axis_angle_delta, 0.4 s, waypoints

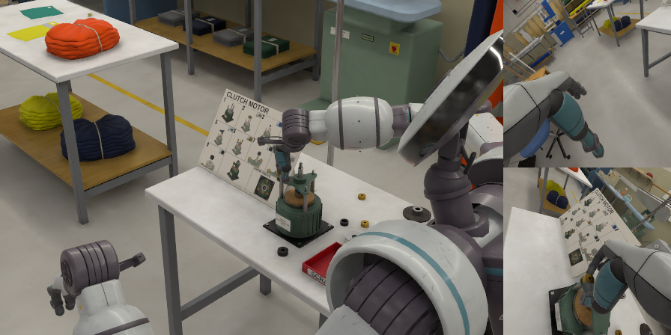R 840 -362 937, -1 -1 -100, 78 -62 0, 8, tips 25 37 133, 27 75 135, 9 55 79. L 635 436 1001, 0 0 -100, -100 0 0, 119, tips 21 13 152, 30 -130 154, 6 -130 154. Base. Camera -319 856 1924, 63 -60 -49, -69 -73 0

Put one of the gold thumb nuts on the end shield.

right position: -0.1 0.0 -0.7; rotation: 0.00 -0.01 -1.00 11.0; gripper: 0.0; thumb: 0.1 0.9 -0.4; index: 0.2 -1.1 -0.6; middle: 0.0 0.0 0.0
left position: 0.0 0.0 0.0
base: 0.0 0.0 0.0
